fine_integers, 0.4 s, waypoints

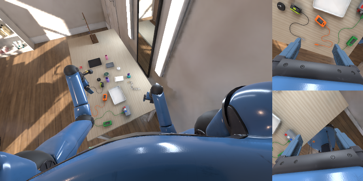R 402 -200 195, 13 2 -99, -35 -94 -6, 94. L 584 271 270, 9 -6 -99, -93 -37 -6, 94. Base. Camera 97 -16 940, 49 -10 -86, -20 -98 0
40170,-19993,19540,-30464,5527,-1958,9400,58393,27124,26999,-25906,17636,-1667,9400,0,0,0

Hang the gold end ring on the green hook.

40107,-19881,19572,-30475,5527,-1979,9400,58321,27250,26983,-25910,17638,-1694,9400,-4787,7090,-331
